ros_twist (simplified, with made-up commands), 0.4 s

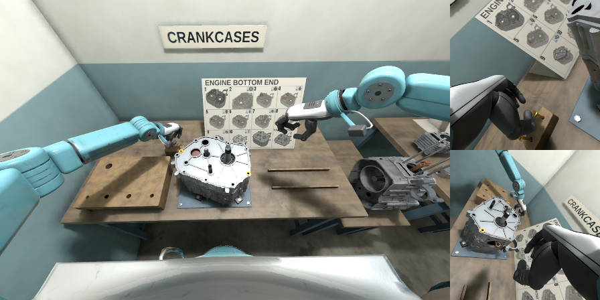R 448 -214 299, 2 3 -100, 55 83 4, 9, tips 18 30 106, 18 64 108, 6 43 74. L 615 222 95, 8 -1 -100, -92 37 -8, 9, tips 17 -30 106, 18 -64 108, 7 -44 74. Base. Camera 125 -2 650, 61 -1 -79, -2 -100 0

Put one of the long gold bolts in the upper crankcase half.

right_twist: {linear: {x: 0.000, y: 0.000, z: 0.000}, angular: {x: 0.00, y: 0.00, z: 0.00}}
right_gripper: {position: 0.009}
right_thumb: {thumb_x: 0.000, thumb_y: 0.000, thumb_z: 0.000}
right_index: {index_x: 0.000, index_y: 0.000, index_z: 0.000}
right_middle: {middle_x: 0.000, middle_y: 0.000, middle_z: 0.000}
left_twist: {linear: {x: -0.001, y: 0.000, z: -0.064}, angular: {x: -0.01, y: 0.15, z: 0.00}}
left_gripper: {position: 0.010}
left_thumb: {thumb_x: 0.000, thumb_y: 0.000, thumb_z: 0.000}
left_index: {index_x: 0.000, index_y: 0.000, index_z: 0.000}
left_middle: {middle_x: 0.000, middle_y: 0.000, middle_z: 0.000}
cmd_vel: {linear: {x: 0.000, y: 0.000}, angular: {z: 0.000}}
